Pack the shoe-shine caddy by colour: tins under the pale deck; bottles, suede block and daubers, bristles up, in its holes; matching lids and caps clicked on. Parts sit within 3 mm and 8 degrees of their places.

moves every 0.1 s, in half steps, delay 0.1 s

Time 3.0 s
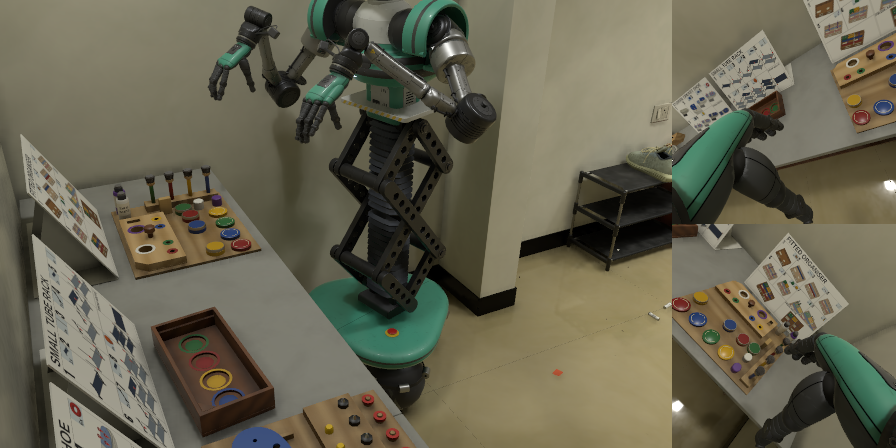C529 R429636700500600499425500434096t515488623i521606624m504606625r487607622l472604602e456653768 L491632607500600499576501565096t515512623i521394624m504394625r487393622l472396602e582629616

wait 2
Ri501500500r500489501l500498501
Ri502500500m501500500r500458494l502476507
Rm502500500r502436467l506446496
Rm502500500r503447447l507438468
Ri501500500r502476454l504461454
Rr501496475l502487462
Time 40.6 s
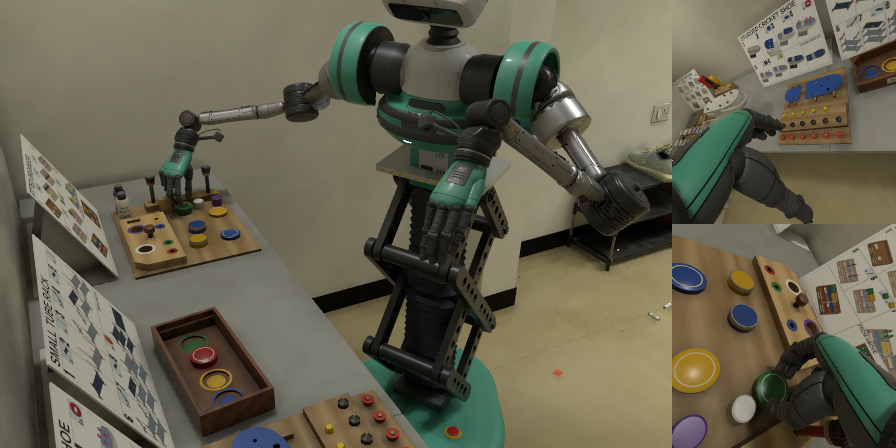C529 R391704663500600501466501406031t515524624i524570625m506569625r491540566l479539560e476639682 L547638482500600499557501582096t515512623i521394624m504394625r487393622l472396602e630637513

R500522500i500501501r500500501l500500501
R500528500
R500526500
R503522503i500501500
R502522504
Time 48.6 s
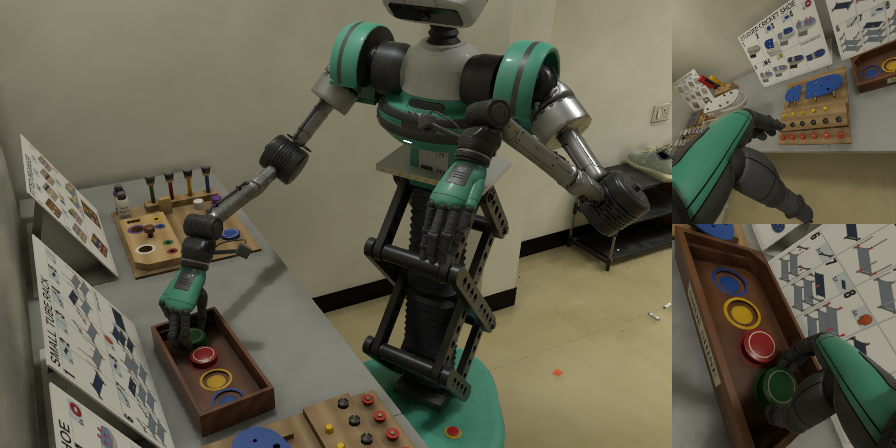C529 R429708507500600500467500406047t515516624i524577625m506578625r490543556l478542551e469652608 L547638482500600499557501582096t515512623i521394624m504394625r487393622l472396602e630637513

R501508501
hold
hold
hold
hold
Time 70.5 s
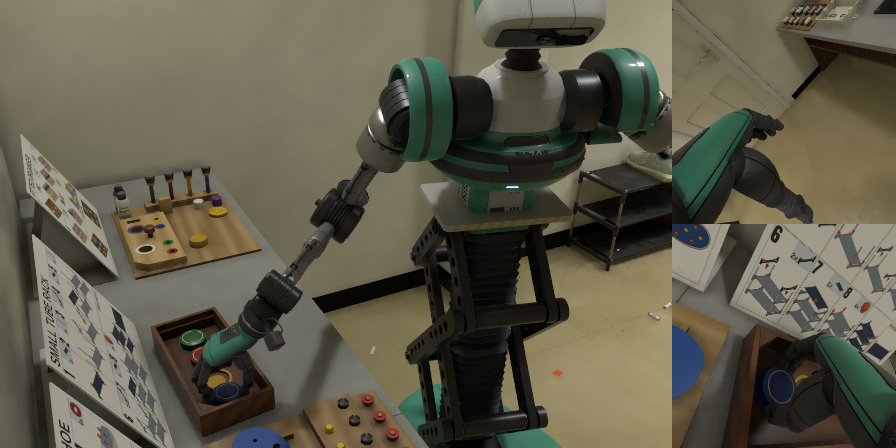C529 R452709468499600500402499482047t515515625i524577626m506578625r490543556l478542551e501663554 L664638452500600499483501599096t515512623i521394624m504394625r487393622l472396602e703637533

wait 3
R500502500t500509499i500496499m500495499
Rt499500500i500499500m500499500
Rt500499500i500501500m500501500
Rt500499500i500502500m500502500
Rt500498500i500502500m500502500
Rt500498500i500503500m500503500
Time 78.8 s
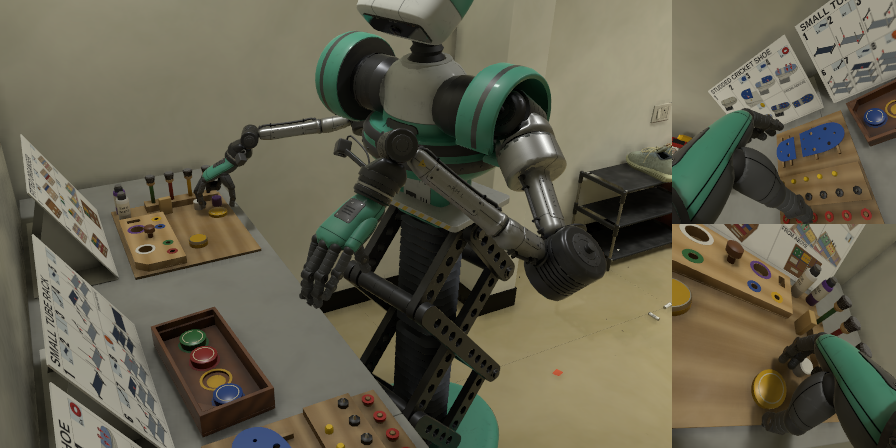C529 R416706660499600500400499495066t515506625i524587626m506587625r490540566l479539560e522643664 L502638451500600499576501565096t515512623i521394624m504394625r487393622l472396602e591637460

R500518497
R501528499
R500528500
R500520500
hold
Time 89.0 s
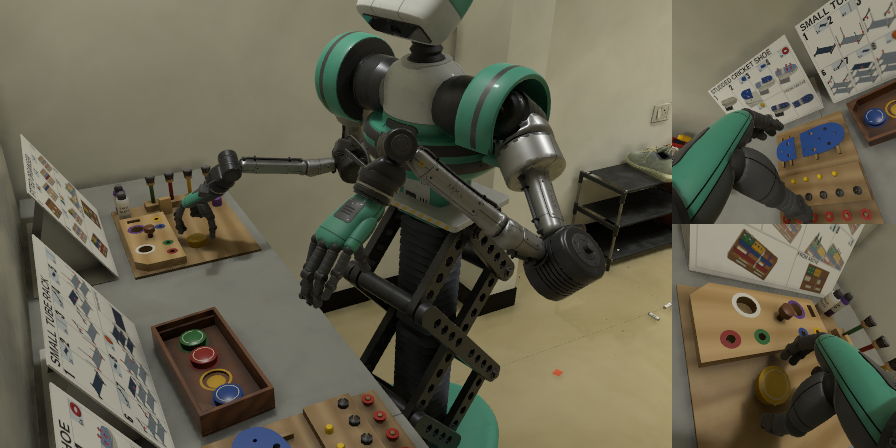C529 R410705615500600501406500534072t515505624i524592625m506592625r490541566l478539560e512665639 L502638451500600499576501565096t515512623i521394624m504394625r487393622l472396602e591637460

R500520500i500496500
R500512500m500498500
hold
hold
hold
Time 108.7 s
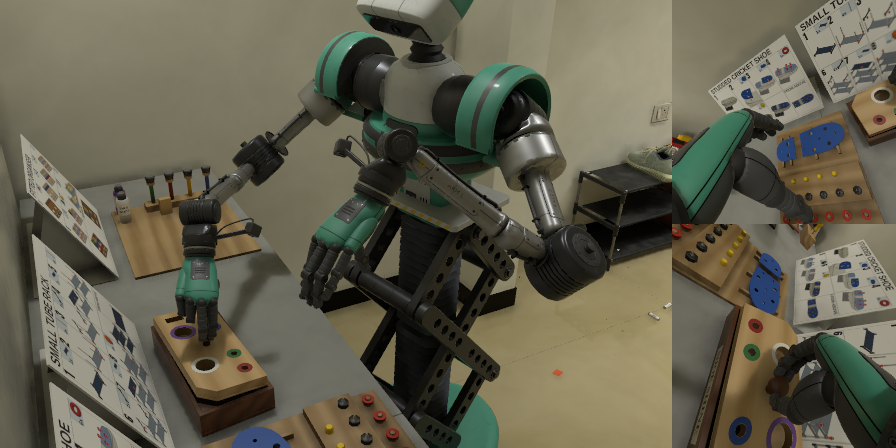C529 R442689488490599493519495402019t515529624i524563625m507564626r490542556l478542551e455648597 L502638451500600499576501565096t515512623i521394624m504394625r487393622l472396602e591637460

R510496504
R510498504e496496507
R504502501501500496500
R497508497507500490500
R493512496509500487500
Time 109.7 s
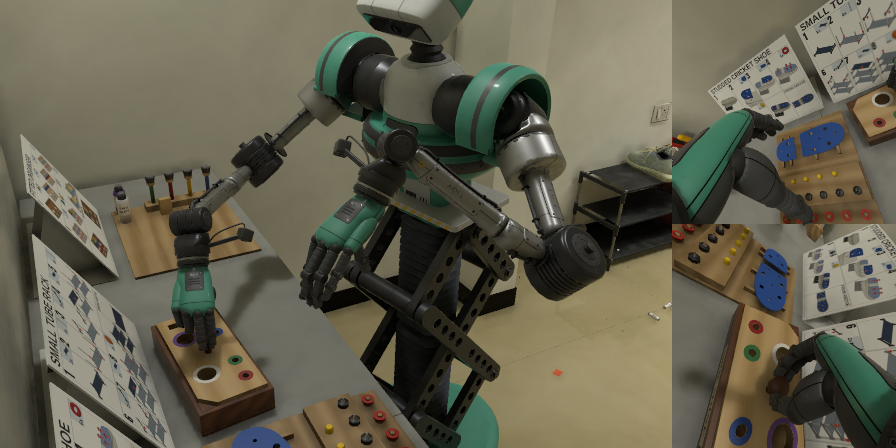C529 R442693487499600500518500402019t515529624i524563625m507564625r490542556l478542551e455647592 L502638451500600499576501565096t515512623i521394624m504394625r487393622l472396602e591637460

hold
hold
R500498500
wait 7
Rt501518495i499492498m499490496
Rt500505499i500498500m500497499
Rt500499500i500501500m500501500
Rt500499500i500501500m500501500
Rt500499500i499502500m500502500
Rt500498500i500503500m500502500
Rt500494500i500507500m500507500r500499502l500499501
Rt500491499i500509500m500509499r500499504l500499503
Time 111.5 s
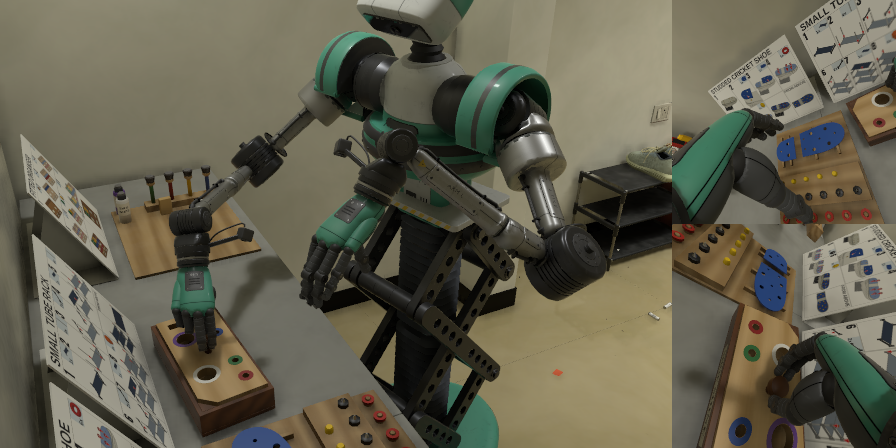C529 R442693487499600500518500402025t515526625i524565625m507567626r490542556l478542551e455647592 L502638451500600499576501565096t515512623i521394624m504394625r487393622l472396602e591637460

Rt500494499i500507500m500507499l501498506
Rt500497500r500499506
Rl500499502
Rm499500500r500499505l500500502
R500494500t500501500r500500502
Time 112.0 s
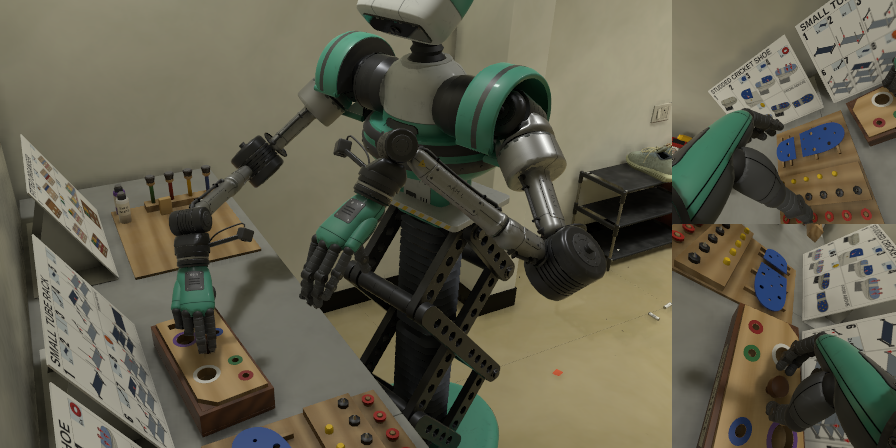C529 R442693487499600500518500402041t515518624i524574625m507575625r490541563l479539556e455647592 L502638451500600499576501565096t515512623i521394624m504394625r487393622l472396602e591637460

R501472501r500500502l501499502
R501444501l500500502
R500412500r500500501l500500502
R501390499
R501378499
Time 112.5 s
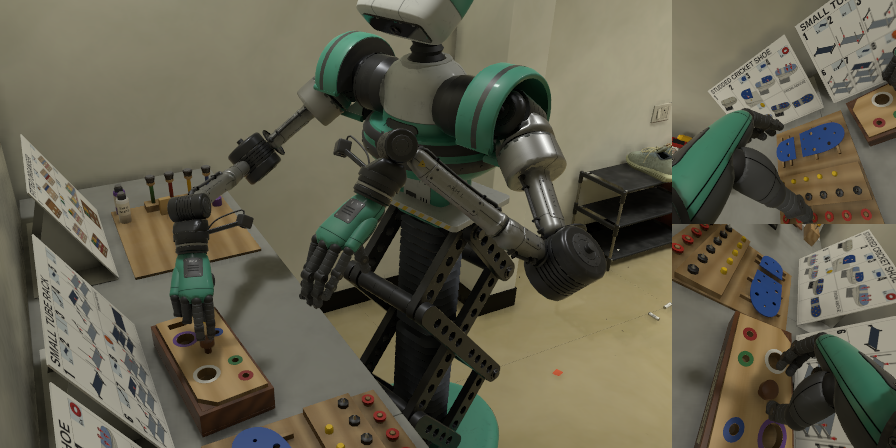C529 R442684487499600500518500402040t515519624i524574625m506575625r490540566l478539559e453644592 L502638451500600499576501565096t515512623i521394624m504394625r487393622l472396602e591637460

R501378499499500499500
R500378500
R499384499
R499406501
R495436509
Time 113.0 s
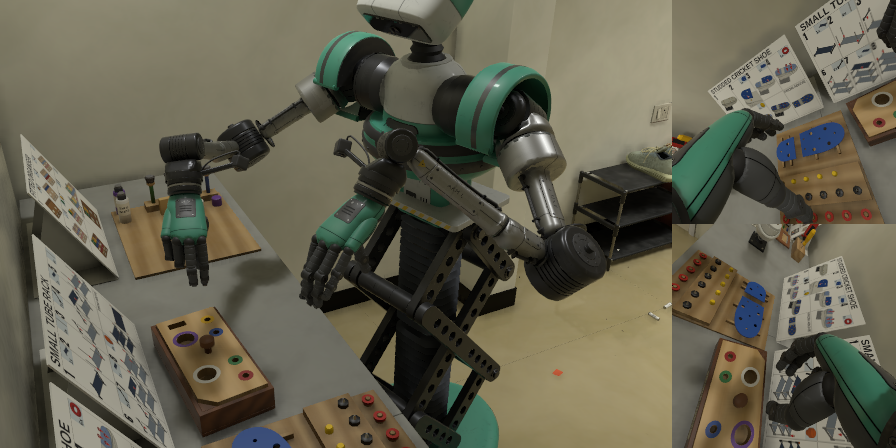C529 R442654487499600499518499402040t515519624i524574625m506575625r490540566l478539560e448635589 L502638451500600499576501565096t515512623i521394624m504394625r487393622l472396602e591637460

R487464526501502499500
R474478547500506500500
R460488574500510500500
R451492596500512500500
R446494608501512499500
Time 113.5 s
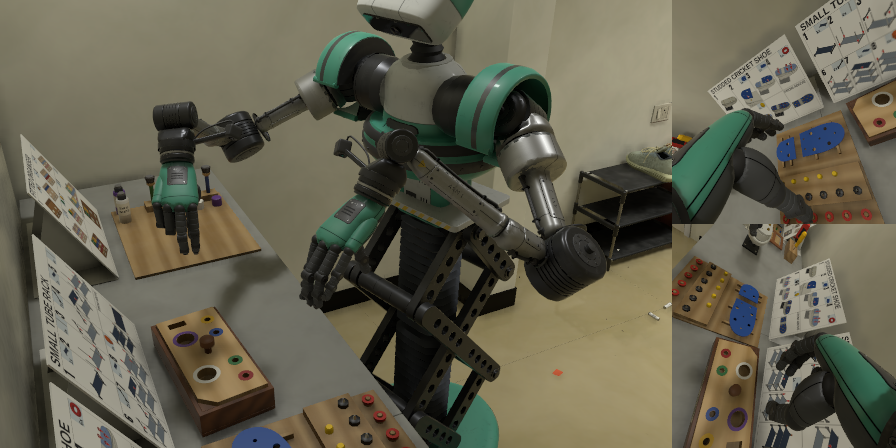C529 R437644496499600499515499401040t515519624i524574625m506575625r490540566l478539560e445632595 L502638451500600500576501565096t515512623i521394624m504394625r487393622l472396602e591637460

R446494610501514499500e494492599
R448494609501514499500e500486602
R448496609500516500500
R450494609500518500500
R452496610501518499500
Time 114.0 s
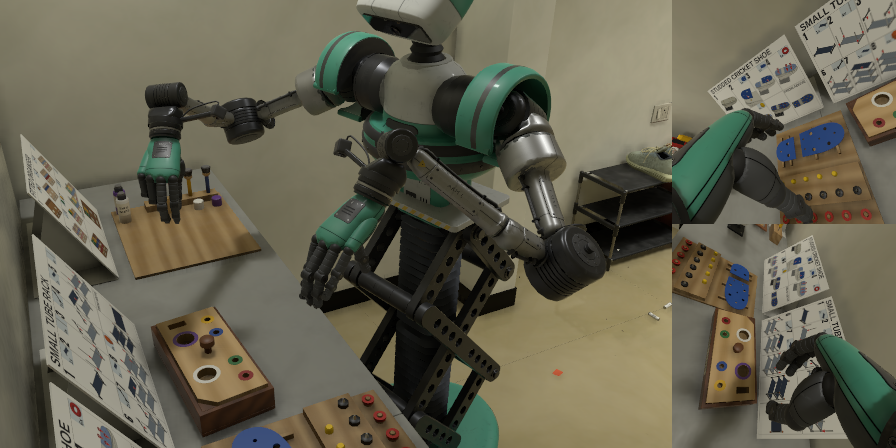C529 R425643520499600499504499400040t515519624i524574625m506575625r490540566l478539560e444630620 L502638451500600500576501565096t515512623i521394624m504394625r487393622l472396602e591637460

R453496611501520499500
R453498611501522499500
R455498613501524501500
R459496608501524501500
R470494584501520501500e535412577
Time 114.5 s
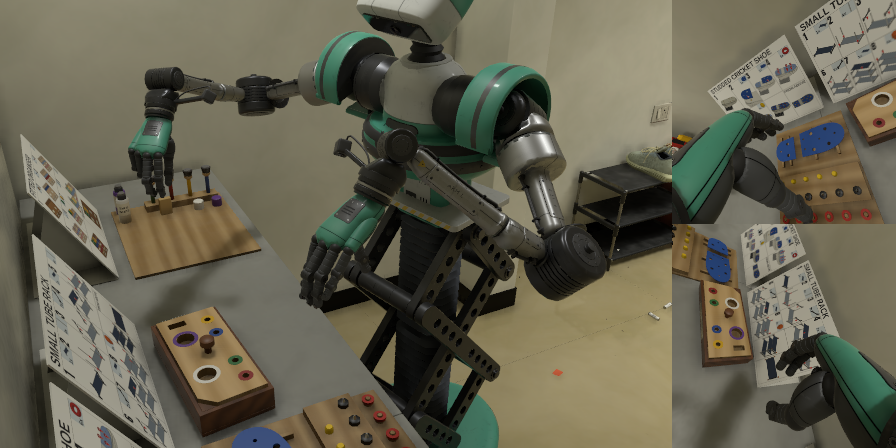C529 R411643550499600499484499401040t515519624i524574625m506575625r490540566l478539560e451621645 L502638451500600500576501565096t515512623i521394624m504394625r487393622l472396602e591637460

R480496558501516499500e525434547
R485498540501512499500e520484526
R485500540500512500500e519532512
R484502550500514500500
R476500575500522500500
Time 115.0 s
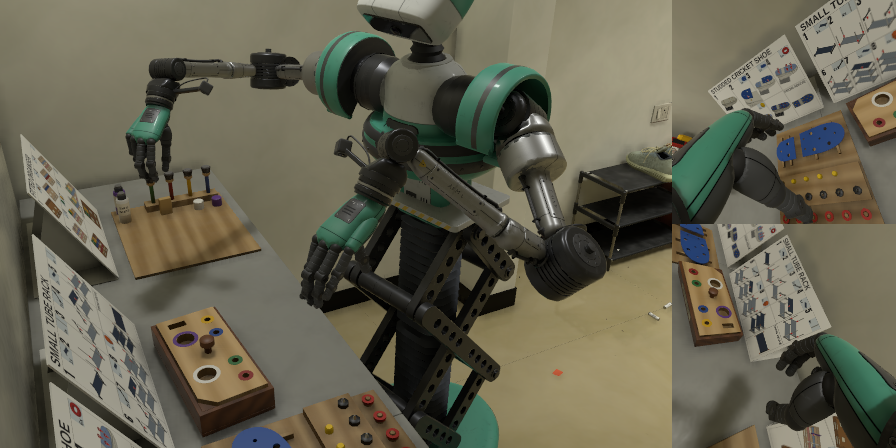C529 R405642566499600500470499405040t515519624i524574625m506575625r490540566l478539560e458612657 L502638451500600500576501565096t515512623i521394624m504394625r487393622l472396602e591637460

R468500601501530499500
R465502614501536499500
R466502615501538499500
R469502612503540500500
R472500609503542500500
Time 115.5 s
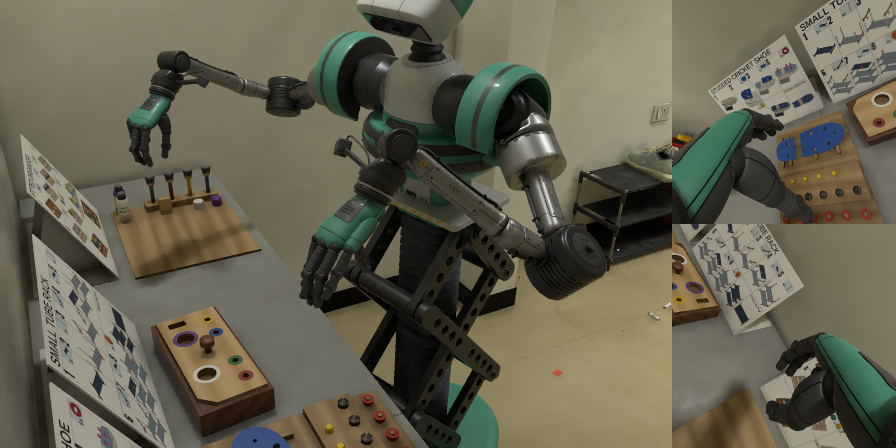C529 R398642590499600499447498415040t515519624i524574625m506575625r490540566l478539560e468629659 L502638451500600500576501565096t515512623i521394624m504394625r487393622l472396602e591637460

R473502605501542499500e529520510
R474502600501540499500
R475502596501540499500
R477500595503542500500
R479502592503542500500
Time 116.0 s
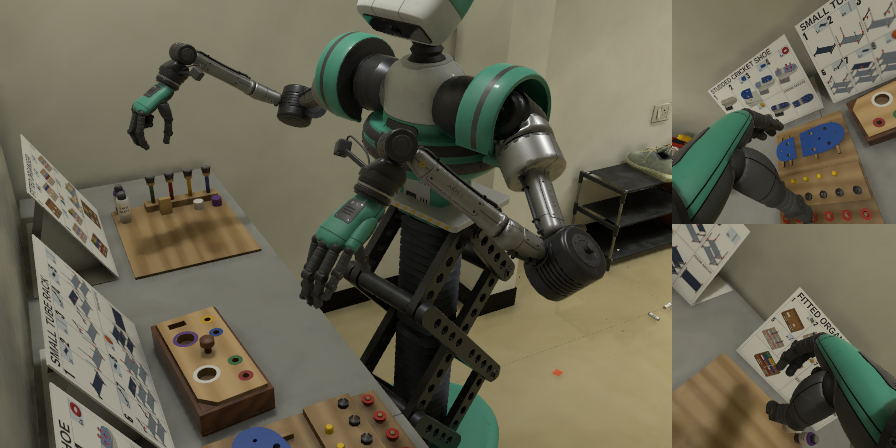C529 R391642616500600499421499439040t515519624i524574625m506575625r490540566l478539560e475635661 L502638451500600499576501565096t515512623i521394624m504394625r487393622l472396602e591637460

R480504587500540500500
R484512577500536500500
R487524569501532499500
R487546569503534500500
R484568577500538500500e530520500
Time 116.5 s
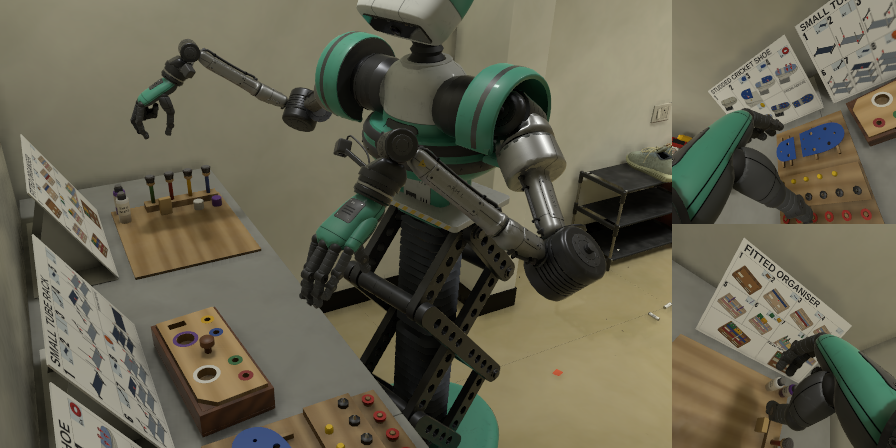C529 R386645637500600500405500468040t515519624i524574625m506575625r490540566l478539560e479638661 L502638451500600499576501565096t515512623i521394624m504394625r487393622l472396602e591637460

R486580584500540500500
R486580584500540500500
R487582583501540501500
R489580581501542501500
R489582581501542501500
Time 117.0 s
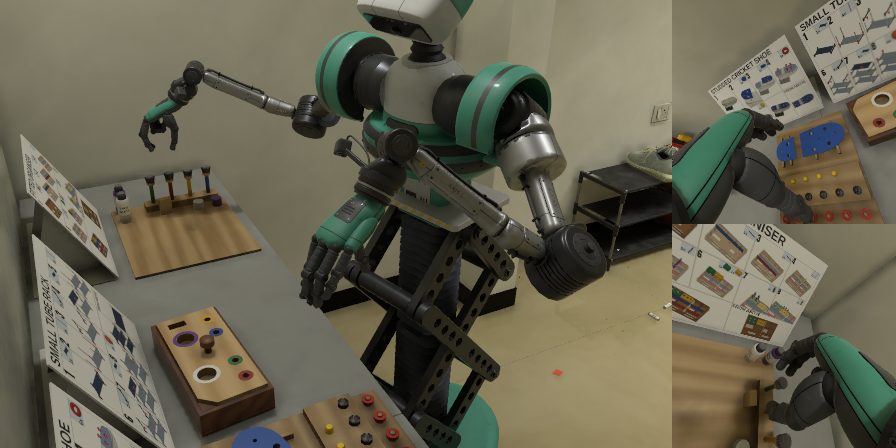C529 R383663657500600499400500502040t515519624i524574625m506575625r490540566l478539560e485643660 L502638451500600499576501565096t515512623i521394624m504394625r487393622l472396602e591637460

R490578577501540501500
R492568563501532501500
R494552546500524500500
R497530524
hold
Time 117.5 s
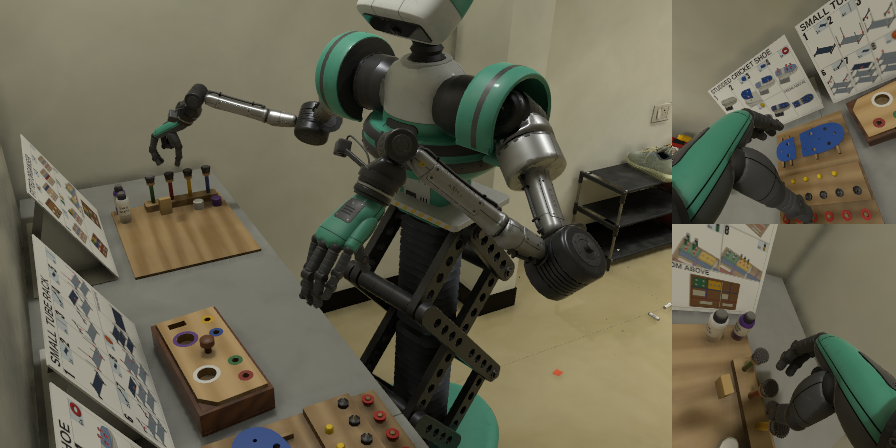C529 R380681674500600499405500531040t515519624i524574625m506575625r490540566l478539560e486646658 L502638451500600499576501565096t515512623i521394624m504394625r487393622l472396602e591637460

hold
hold
hold
R496502499503516500500
R493510496503530500500
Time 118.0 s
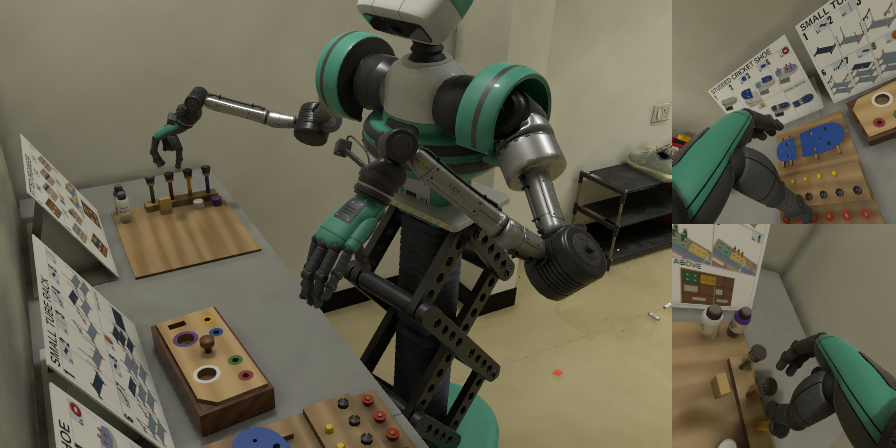C529 R380682675500600499406500533040t515519624i524574625m506575625r490540566l478539560e486646658 L502638451500600499576501565096t515512623i521394624m504394625r487393622l472396602e591637460

R493532496503524500500
R497554497500510500500
R500550500
R501528501500500500500
R500508500
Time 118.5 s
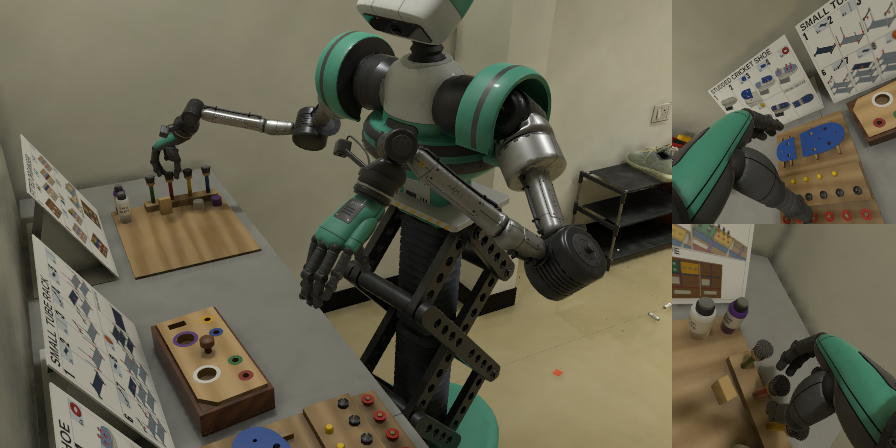C529 R379690675500600500411500546040t515519624i524574625m506575625r490540566l478539560e485649655 L502638451500600499576501565096t515512623i521394624m504394625r487393622l472396602e591637460

R500502500
R500500500
Rt500503500i500497500m500498500
Rt500505500i500495500m500496500
Rt500505500
Rt500505500i500495500m500496500
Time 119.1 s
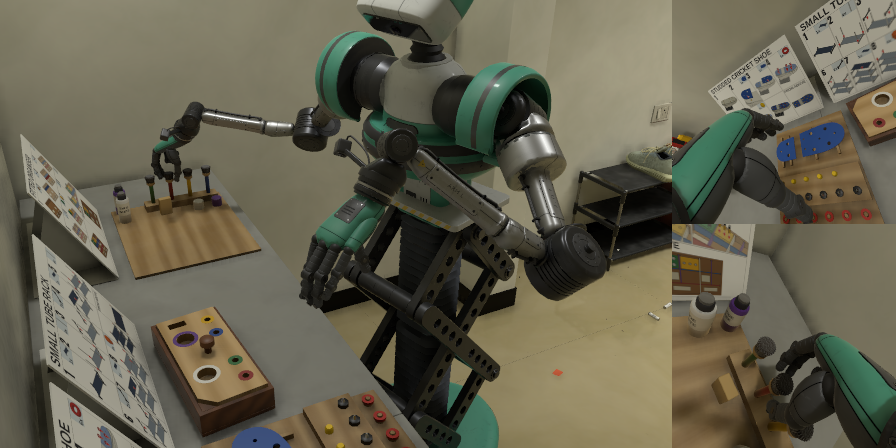C529 R379692675500600501411500546036t515521624i524572625m506573625r490540566l478539560e485649654 L502638451500600499576501565096t515512623i521394624m504394625r487393622l472396602e591637460

Rt500504500i500495500m500496500
Rt500504500i500495500m500496500
Rt500504500i500495500m500496500
Rt500505500i500495500m500496500
Rt500505500i500495500m500496500
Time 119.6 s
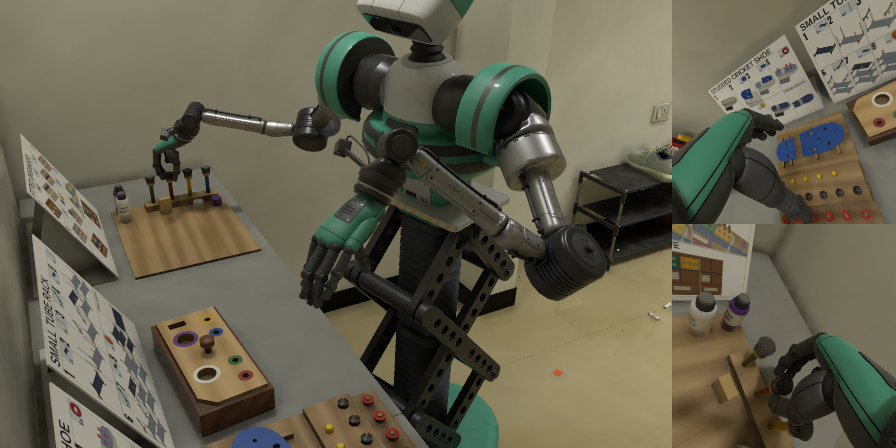C529 R379692675500600501411500546023t515528625i524564625m506567625r490540566l478539560e485649654 L502638451500600499576501565096t515512623i521394624m504394625r487393622l472396602e591637460

Rt500505500i500495500m500496500
Rt500500499i499500500m500496501
Rt500504499i499498499m501500500
Rt501510497i499495498m500498498r500500499l501500499
Rt501516496i499492498m500496497r500500497l501500497
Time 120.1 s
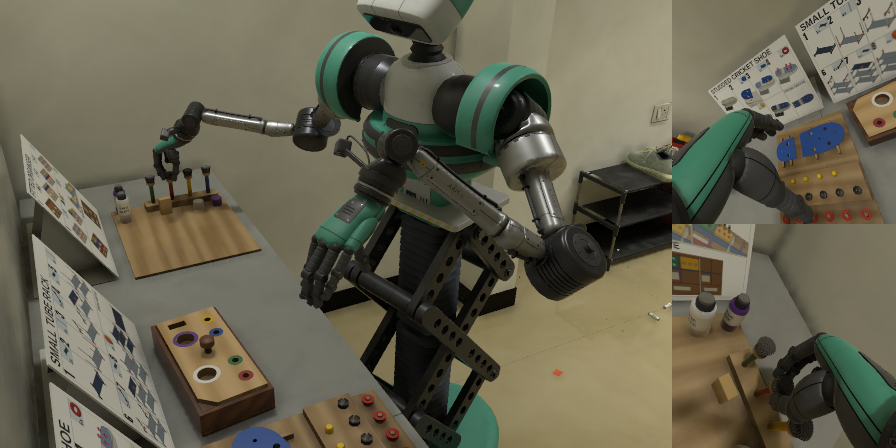C529 R379691675500600501411500546018t515530625i524561626m506563626r490540566l478539560e485649654 L502638451500600499576501565096t515512623i521394624m504394625r487393622l472396602e591637460

R500494500t501512497i499494498e502494507
R500466500i499493498r500500497
R500438500t501511497r500500497l501500498
R499446499t501512496m500494498l501501498
R501476499r500500497l501501498
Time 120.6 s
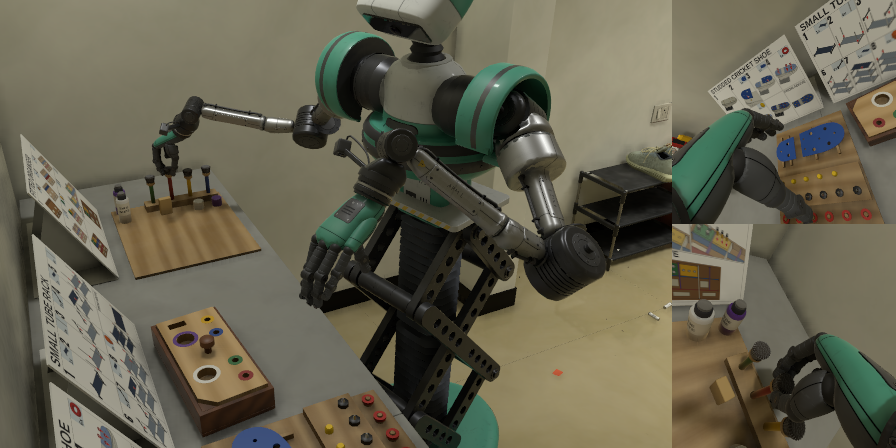C529 R379686675500600501411500546015t515532624i524561625m506564625r490540562l479539556e485647656 L502638451500600499576501565096t515512623i521394624m504394625r487393622l472396602e591637460

Rt502513496i498492498r500500497l500500498
Rl500500498
Rr500501497l500500498
R500488500
R500468497
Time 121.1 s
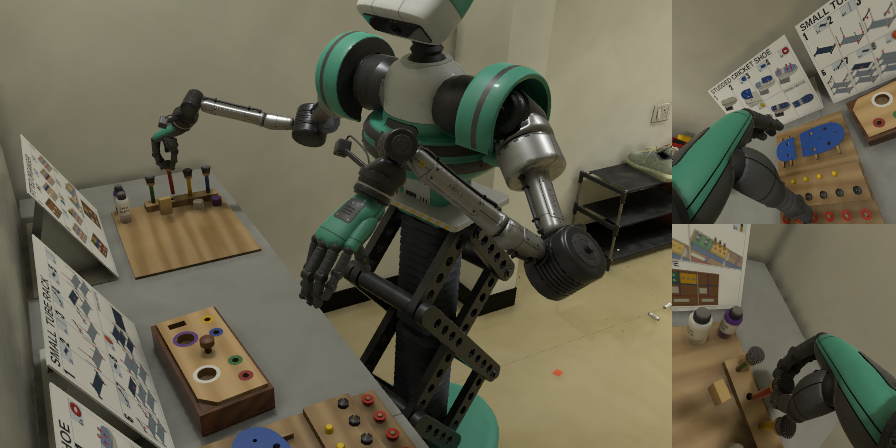C529 R379683675500600501411500546015t515532624i524561626m506563625r491540558l479540553e484647657 L502638451500600499576501565096t515512623i521394624m504394625r487393622l472396602e591637460

R501458493500498500500r499501499l500501499
R502466489500496500500
R508478467500490500500
R514482434500482500500r500501499l500501499
R522486404500474500500
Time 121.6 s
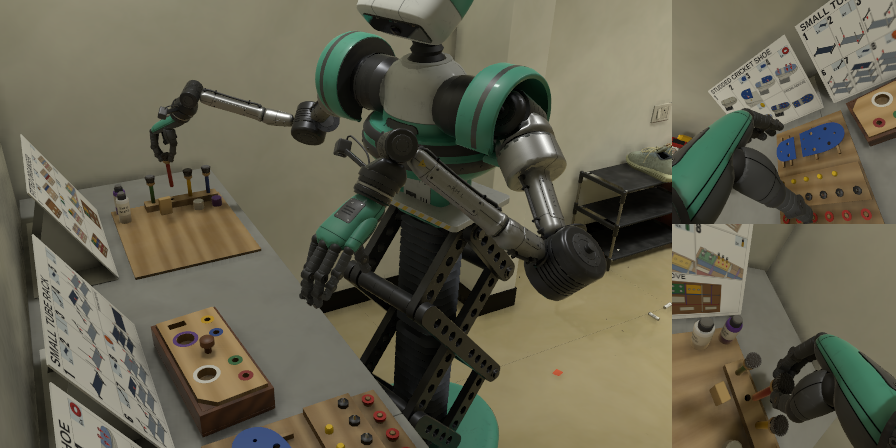C529 R379676673500600501410500544015t515532624i524561626m506563625r490542557l479541552e484646657 L502638451500600499576501565096t515512623i521394624m504394625r487393622l472396602e591637460

R525488388500470500500t502515496i499491497m499493498r500501499e523512499
R527490384499468499500
R528492385499468499500m500493497
R531492385499466499500t502515495
R532492384499466499500
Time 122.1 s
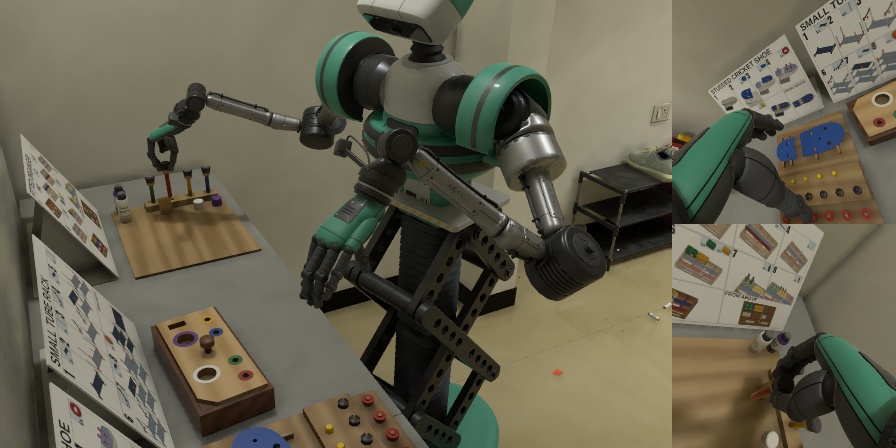C529 R386673646499600501402499520015t515532624i524560626m506563625r490543556l478542551e489649657 L502638451500600499576501565096t515512623i521394624m504394625r487393622l472396602e591637460

R532492384499468499500
R531492385500468500500e499500499
R532492386499468501500e493498499
R535492386497466500500
R538494386499466499500
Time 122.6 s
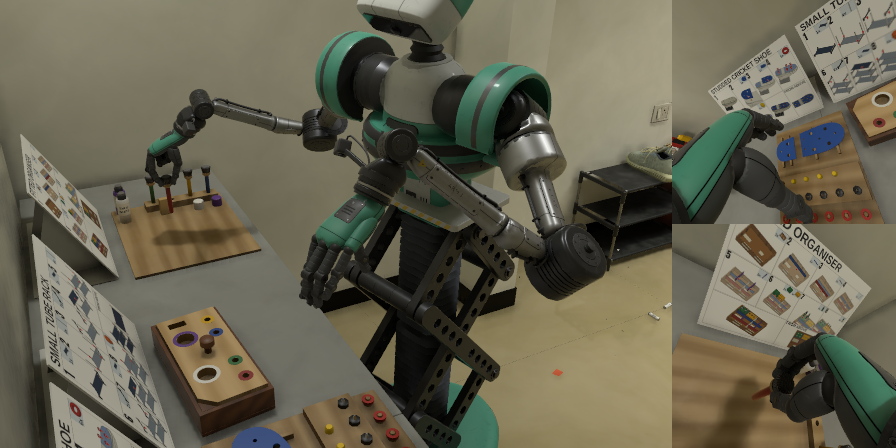C529 R394670617499600501400499492015t515532624i524560626m507563625r490543556l478542551e490650656 L502638451500600499576501565096t515512623i521394624m504394625r487393622l472396602e591637460

R537492388499468499500
R537492388499468499500
R538492389499468499500
R541492389500468500500
R542494390497468500500
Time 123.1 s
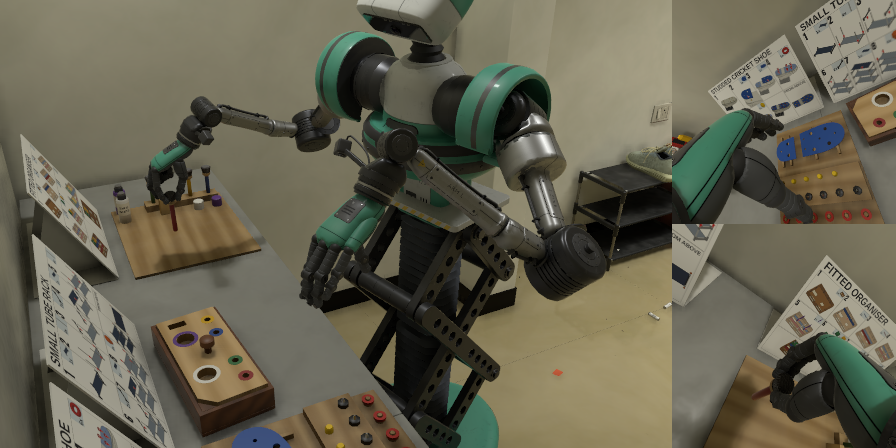C529 R404669589499600500407499464015t515532624i524560626m507563625r490543556l478542551e483650653 L502638451500600499576501565096t515512623i521394624m504394625r487393622l472396602e591637460

R542494390497466500500
R542496390497466500500
R542494390500468500500
R545494390499468499500
R547494391499468499500
